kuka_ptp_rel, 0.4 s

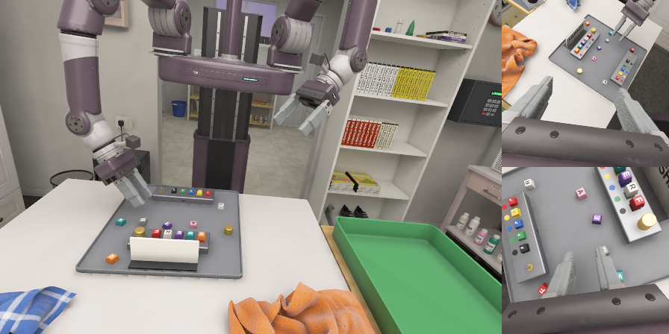R joints 23 61 42 74 74 36 5, 393 -191 58, 10 57 -82, 98 -18 0, 32. L joints 26 26 25 126 88 43 3, 368 166 286, 30 -61 -73, -90 -43 -1, 94. Torso joints 901. Base. Camera 1004 2 433, -91 11 -39, 7 99 13

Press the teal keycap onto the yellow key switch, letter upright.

R: PTP_REL {A1 2.49, A2 6.34, A3 -7.47, A4 -5.14, A5 -7.01, A6 1.38, A7 10.24}
L: PTP_REL {A1 0.07, A2 -0.02, A3 0.02, A4 0.03, A5 -0.02, A6 0.02, A7 -0.06}
